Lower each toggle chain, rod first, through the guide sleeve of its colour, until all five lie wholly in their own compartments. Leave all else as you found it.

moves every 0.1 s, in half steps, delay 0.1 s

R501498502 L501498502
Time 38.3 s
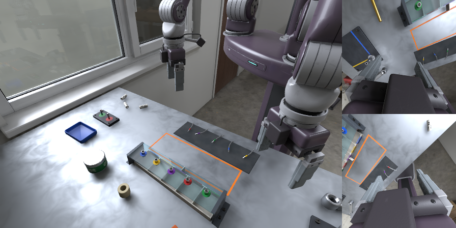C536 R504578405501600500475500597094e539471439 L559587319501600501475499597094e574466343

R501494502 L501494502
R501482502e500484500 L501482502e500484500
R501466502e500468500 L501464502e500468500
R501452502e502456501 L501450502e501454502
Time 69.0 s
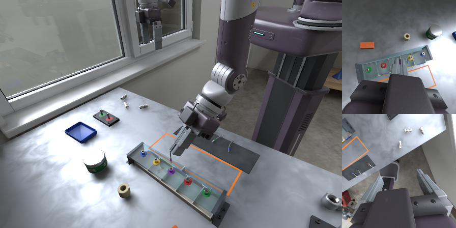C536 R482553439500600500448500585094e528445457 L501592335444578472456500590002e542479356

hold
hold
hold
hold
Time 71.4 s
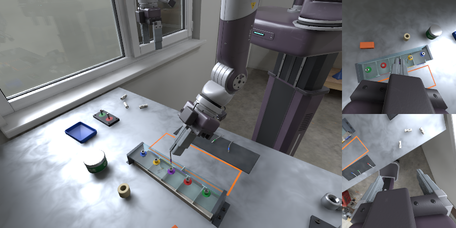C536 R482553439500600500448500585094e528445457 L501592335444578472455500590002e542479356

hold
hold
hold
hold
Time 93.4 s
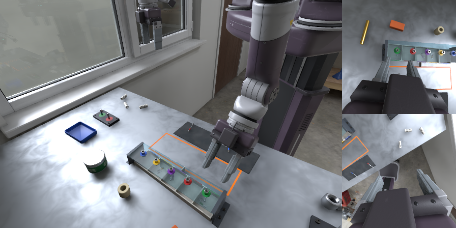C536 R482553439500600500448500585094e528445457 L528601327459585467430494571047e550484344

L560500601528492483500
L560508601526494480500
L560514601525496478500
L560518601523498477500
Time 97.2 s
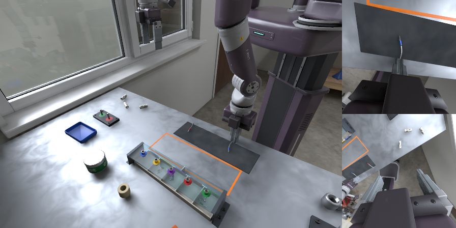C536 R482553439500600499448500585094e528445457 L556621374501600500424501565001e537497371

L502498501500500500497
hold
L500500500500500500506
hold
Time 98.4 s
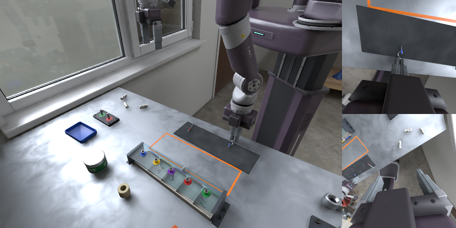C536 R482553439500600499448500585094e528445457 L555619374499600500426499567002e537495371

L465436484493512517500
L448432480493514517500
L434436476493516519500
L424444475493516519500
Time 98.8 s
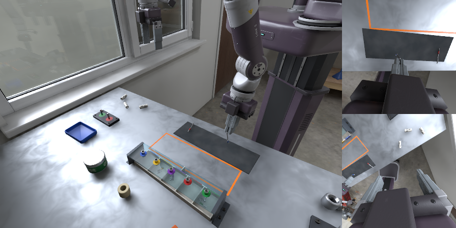C536 R482553439500600499448500585094e528445457 L547606370487599496432494573002e539483370

L416450475491516518500
L411458476491518518500
L409464475489518518500
L407470475489518518500
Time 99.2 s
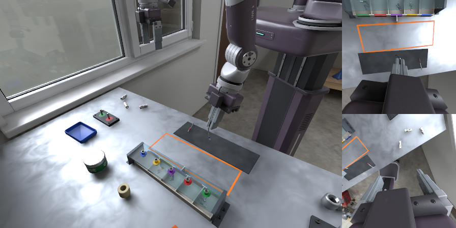C536 R482553439500600499448500585094e528445457 L529597365473596493443490582002e542472369

L405474474488518520500
L403480474488516520500
L405484476487516517500
L405488476487516517500
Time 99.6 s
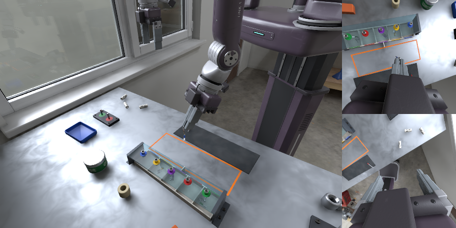C536 R482553439500600499448500585094e528445457 L509592360460591489455491589002e541471369

L407492477487516517500
L415496477487514517500
L427498480487512517500
L440500484488512515500
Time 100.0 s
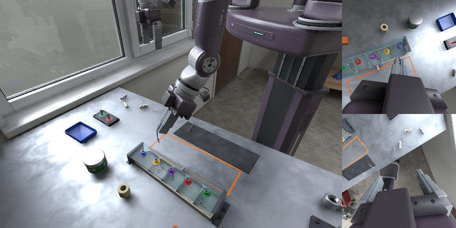C536 R482553439500600499448500585094e528445457 L490591355449585486466495594002e537475368

L452502487490510514500
L466502489491508512500
L479502492492508508500
L490500497495504505500
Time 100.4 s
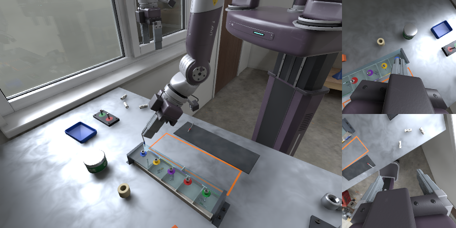C536 R482553439500600499448500585094e528445457 L480592352440579484473499596002e535480367

hold
L502498501499500502500
hold
hold
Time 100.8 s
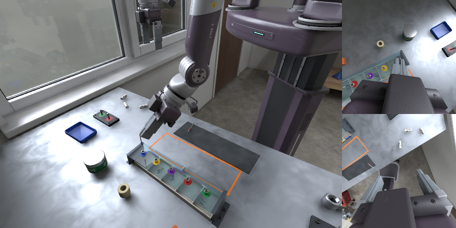C536 R482553439500600499448500585094e528445457 L479592351439578483474501597002e535481367

hold
hold
hold
hold
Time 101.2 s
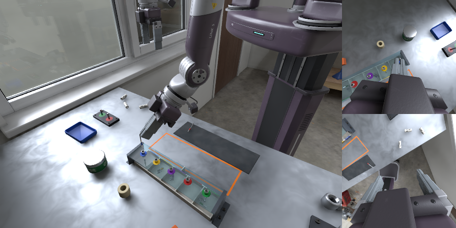C536 R482553439500600499448500585094e528445457 L479592351439578483474500597002e535481367

hold
hold
hold
hold
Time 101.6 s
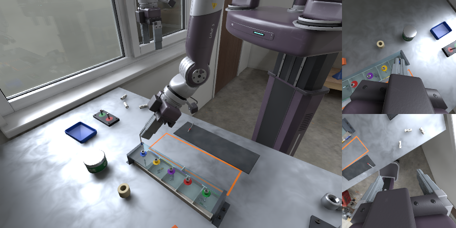C536 R482553439500600499448500585094e528445457 L479592351439578483474500597002e535481367

hold
hold
hold
hold
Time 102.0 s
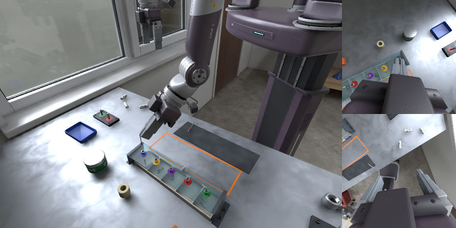C536 R482553439500600499448500585094e528445457 L479592351439578483474500597002e535481367

hold
hold
hold
hold
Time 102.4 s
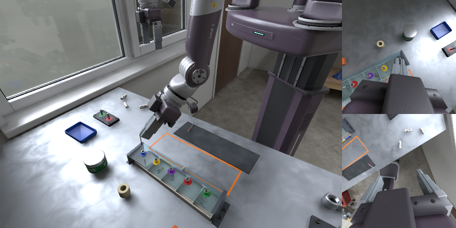C536 R482553439500600499448500585094e528445457 L479592351439578483474500597002e535481367

hold
hold
hold
hold
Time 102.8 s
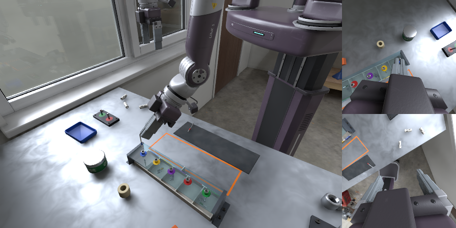C536 R482553439500600499448500585094e528445457 L479592351439578483474500597002e535481367

hold
hold
hold
hold
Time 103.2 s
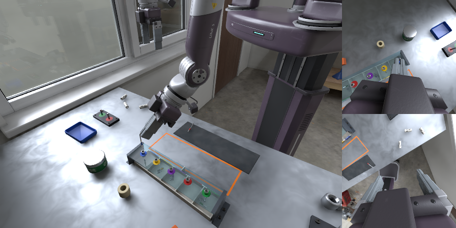C536 R482553439500600499448500585094e528445457 L479592351439578483474500597002e535481367

hold
hold
hold
hold
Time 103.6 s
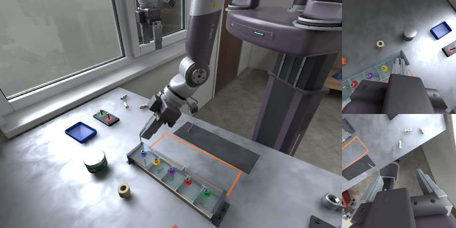C536 R482553439500600499448500585094e528445457 L479592351439578483474500597002e535481367

hold
L502506501
L502512501
L502514501
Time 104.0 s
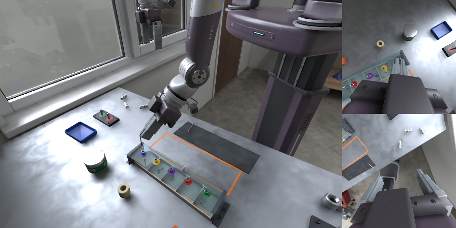C536 R482553439500600499448500585094e528445457 L479593351439578483474500597002e535482367

L502512501
L502514501
L502518501
L502530501
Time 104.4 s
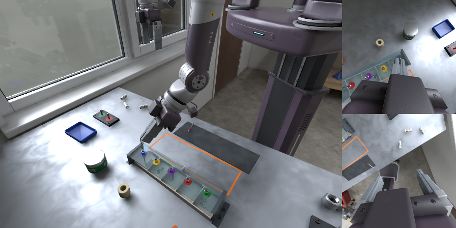C536 R482553439500600499448500585094e528445457 L479597351439578483474500597002e534485366

L504540501
L502544501
L502538501
L502520501
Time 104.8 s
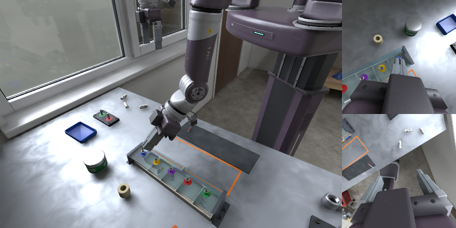C536 R482553439500600499448500585094e528445457 L479605351439578483474500597002e532492366

L504504501
hold
hold
hold
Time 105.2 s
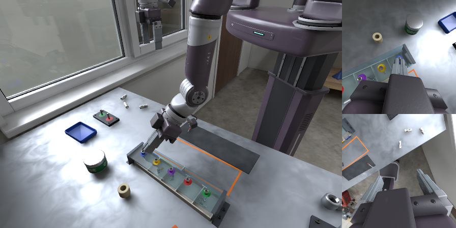C536 R482553439500600499448500585094e528445457 L480607351439577483474500597002e532495366

hold
hold
hold
hold
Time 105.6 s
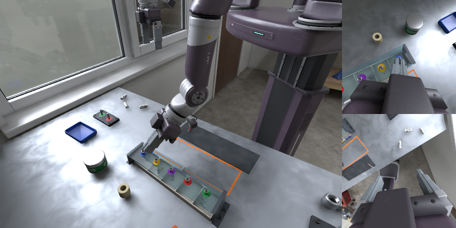C536 R482553439500600500448500585094e528445457 L479607351439578483474500597002e532495366

hold
hold
L502498501500500500516
hold
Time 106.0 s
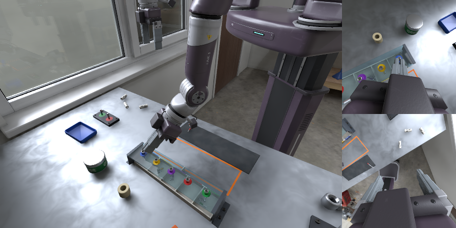C536 R482553439500600499448500585094e528445457 L480607351439578483474500597002e532495366

hold
hold
L501498502500500500528
L506486508507494496500
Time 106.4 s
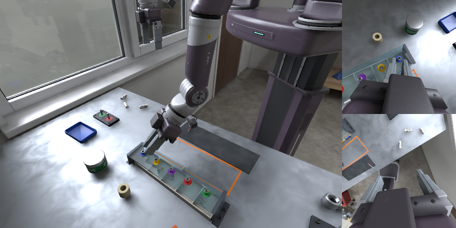C536 R482553439500600499448500585094e528445457 L480607351439578483474500597033e532495366

L514472518515486490500
L531466537523480485500
L550472559525480484500
L563482575524480480500
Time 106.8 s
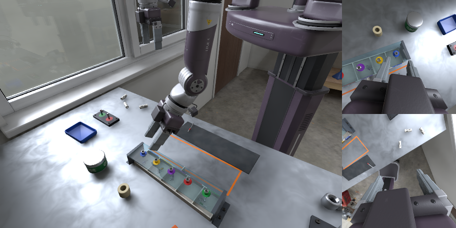C536 R482553439500600500448500585094e528445457 L484602357447584487464492593046e533488368

L567492580525480478500
L569500581523482477500
L569504581521482477500
L570510579517482476500
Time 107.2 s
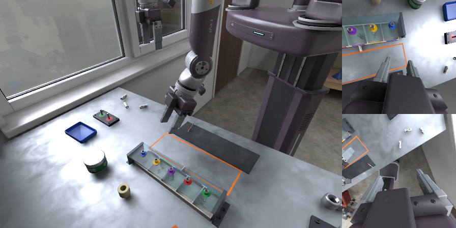C536 R482553439500600500448500585094e528445457 L497601373461592494450484585046e534480377

L570514579516482473500
L570520579514484473500
L568522578509486473500
L568530578507486473500
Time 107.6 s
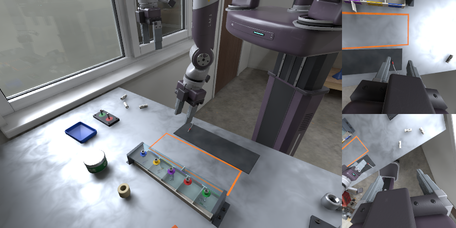C536 R482553439500600500448500585094e528445457 L511604389479598500437486576046e534479387

L565538574505486472500
L551540557500484475500
L533536540499482479500
L517524523499488487500
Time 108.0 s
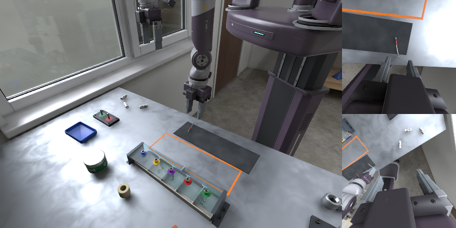C536 R482553439500600499448500585094e528445457 L522612402496600500427498568046e533484400

L506510510500496494500
L501502502
hold
hold
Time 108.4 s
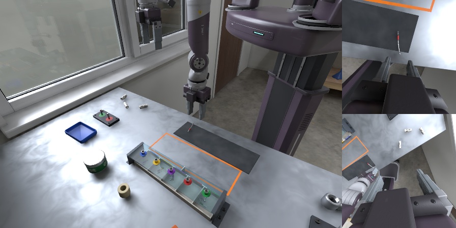C536 R482553439500600499448500585094e528445457 L524614404501600499424501565046e530487403

hold
hold
L501514496500498500472
L500526492
L500530492
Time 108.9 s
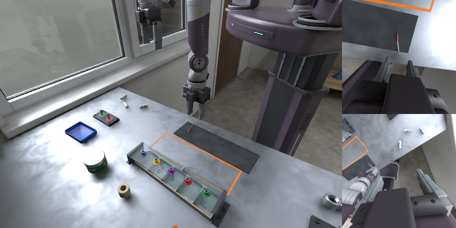C536 R482553439500600499448500585094e528445457 L523615404501600499424501565041e530488403

L501526496
L501522498
L501514498
L501506498
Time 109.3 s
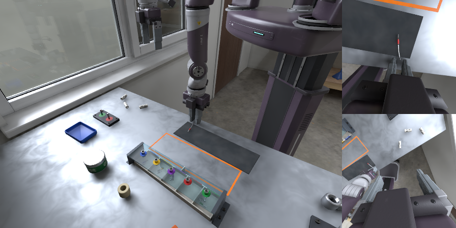C536 R482553439500600499448500585094e528445457 L523621403501600499424501565018e529494402

hold
hold
L501502498
L499500496499500502497
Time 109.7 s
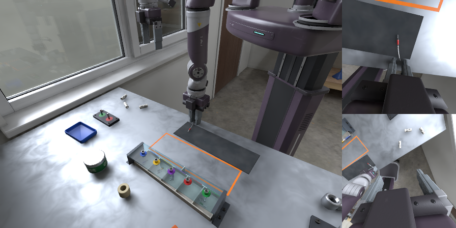C536 R482553439500600499448500585094e528445457 L523622403501600500424501565018e530495402

hold
hold
L504498499500500500497
hold
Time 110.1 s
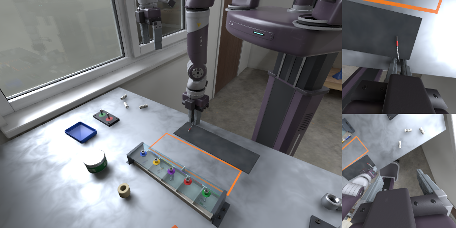C536 R482553439500600499448500585094e528445457 L522622402501600499424501565012e530495401

L504500499500500500497
hold
L502498499500500500497
hold
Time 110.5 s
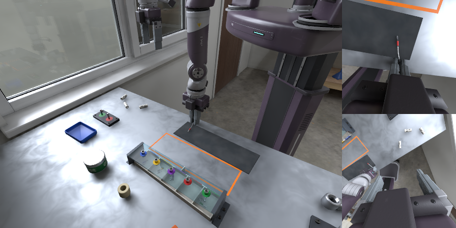C536 R482553439500600499448500585094e528445457 L523621402501600500424501565002e530495401

hold
L502500501
hold
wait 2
L502482494500506506500
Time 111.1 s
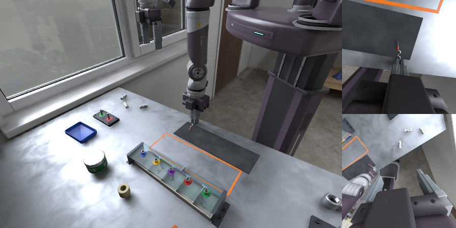C536 R482553439500600499448500585094e528445457 L523622402501600500424501565002e530495401

Re498500499 L499462487501514513500e534468482
L499444475502516517500e544448468
Re494500498 L498432460501514519500e532438459
L493428440499510520500
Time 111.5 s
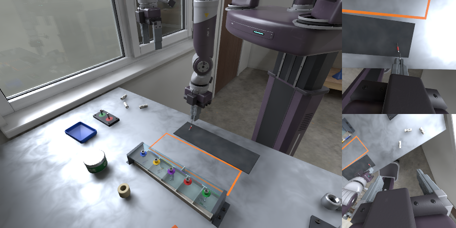C536 R482552439500600499448501585094e528445457 L522613399491600501430494572002e535488398

L490432423497506520500
L487440410492502521500
L487448403490500520500
L488458397488498520500
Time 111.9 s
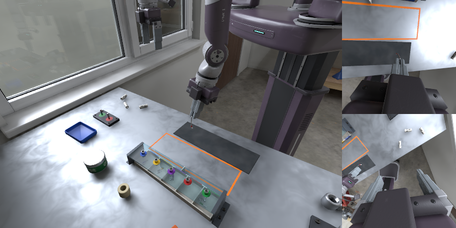C536 R482553439500600499448500585094e528445456 L519600383476597499435485575002e540475386

L487464395486498521500
L488472391482498520500
L489478389479498517500
L487484389477498517500
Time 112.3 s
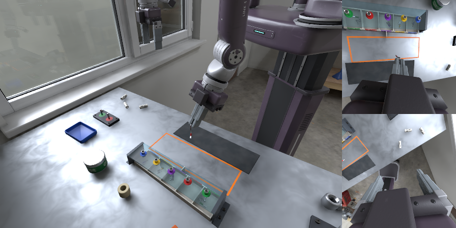C536 R482553439500600499448500585094e528445456 L517593361463592490437483576002e544471371

L486488391475500514500
L488494399474502512500
L489498410474502512500
L494502424477504510500
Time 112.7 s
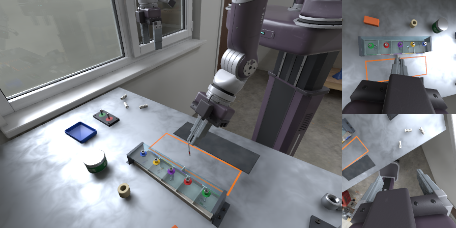C536 R482553439500600499448500585094e528445456 L514591340454586477440489579002e548472359

L494502436478506506500
L496504453480508505500
L499504466482508505500
L501502482487504503500
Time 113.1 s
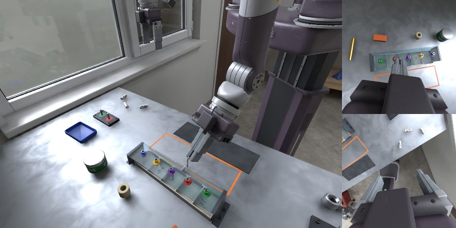C536 R482553439500600499448500585094e528445456 L512592328448579468444497583002e549477352

hold
hold
hold
hold
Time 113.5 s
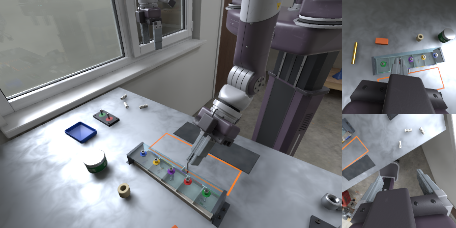C536 R482553439500600500448500585094e528445456 L512593326447578465445500584002e549479351

hold
hold
hold
hold
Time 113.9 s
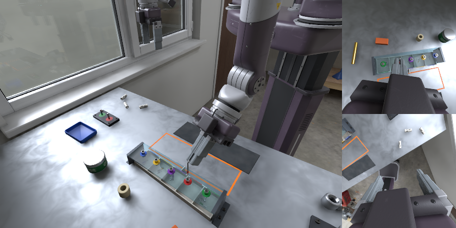C536 R482553439500600500448500585094e528445456 L512593326447578465445500584002e549479351

hold
hold
hold
hold
